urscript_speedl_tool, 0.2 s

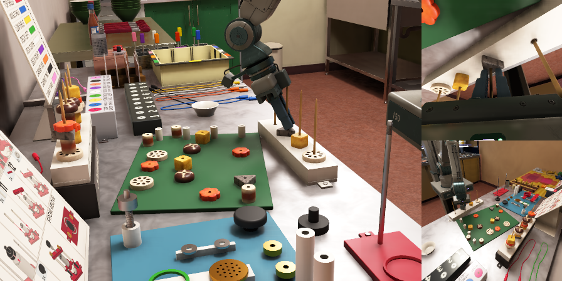R 158 357 1055, 42 90 -14, 30 0 95, 13. Base. Camera 422, -2 35 94, 100 5 0

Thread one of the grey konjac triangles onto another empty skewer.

speedl(in_tool([0.001, 0.000, 0.001, 0.00, 0.00, 0.00]), a=5)
rq_move(226)
set_base([0.000, 0.000, 0.00])
